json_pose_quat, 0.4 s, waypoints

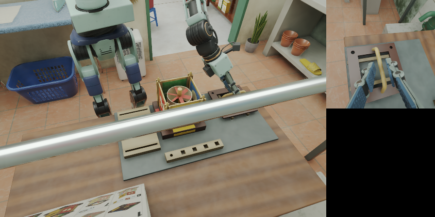R 605 390 882, 38 46 -80, 92 -15 35, 28. Camera 978 -85 1434, -58 26 -77, 42 91 -1
{"arm": {"position": [0.605, 0.390, 0.882], "rotation": [0.038, -0.692, -0.649, -0.313], "gripper": 0.028}}

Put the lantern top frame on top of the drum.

{"arm": {"position": [0.606, 0.391, 0.879], "rotation": [0.037, -0.692, -0.649, -0.314]}}
